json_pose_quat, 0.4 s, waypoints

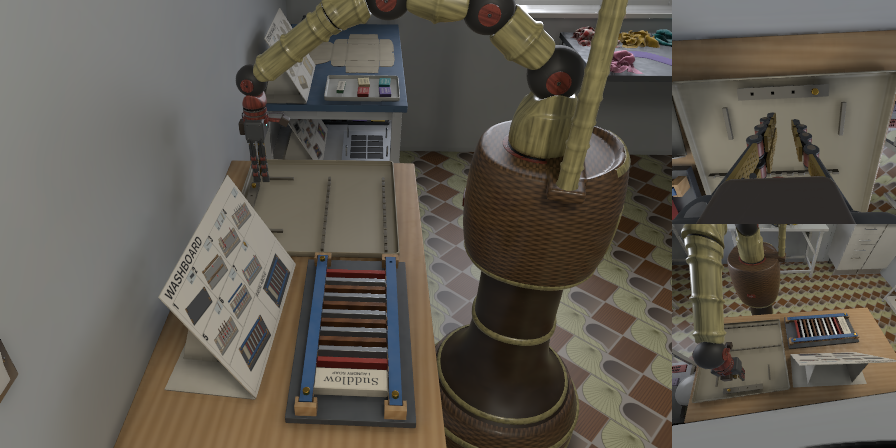R 777 88 113, -1 0 -100, 24 -97 -1, 24. Base. Camera 154 1376 950, 24 -77 -59, -96 -29 -1
{"arm": {"position": [0.777, 0.088, 0.113], "rotation": [0.002, -0.993, -0.121, 0.007], "gripper": 0.024}, "base": [0.000, 0.000, 0.000]}

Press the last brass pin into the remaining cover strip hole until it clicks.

{"arm": {"position": [0.833, 0.035, 0.076], "rotation": [-0.001, -0.993, -0.120, 0.003]}}
